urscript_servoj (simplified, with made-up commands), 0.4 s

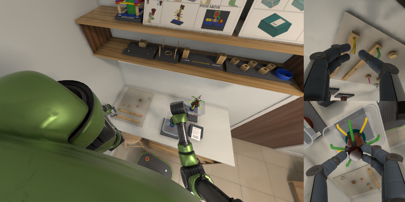R joints -38 9 107 -29 -87 -137, 483 27 295, 0 0 -100, -98 19 0, 29, tips 0 -24 146, 12 22 146, -12 22 147. L joints 69 7 69 45 -54 130, 330 597 71, 20 -20 -96, 83 56 5, 16, tips 0 17 145, 12 -16 146, -12 -16 147. Torso joints 786. Base. Camera 95 36 1019, 48 26 -83, 48 -88 0
right: servoj([-0.6648, 0.1594, 1.8614, -0.5082, -1.5207, -2.3963])
right: rq_move(197)
right: set_thumb([0.000, -0.024, 0.146])
right: set_index([0.012, 0.022, 0.146])
right: set_middle([-0.012, 0.022, 0.147])
left: servoj([1.2081, 0.1252, 1.2014, 0.7832, -0.9382, 2.2741])
left: rq_move(224)
left: set_thumb([0.000, 0.017, 0.145])
left: set_index([0.012, -0.016, 0.146])
left: set_middle([-0.012, -0.016, 0.147])
set_torso([0.786])
set_base([0.000, 0.000, 0.0000])

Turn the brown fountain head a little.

right: set_thumb([0.000, -0.023, 0.146])
left: servoj([1.2035, 0.1287, 1.1527, 0.8104, -0.8874, 2.2477])
left: set_thumb([0.000, 0.016, 0.145])
left: set_index([0.012, -0.015, 0.146])
left: set_middle([-0.012, -0.015, 0.147])
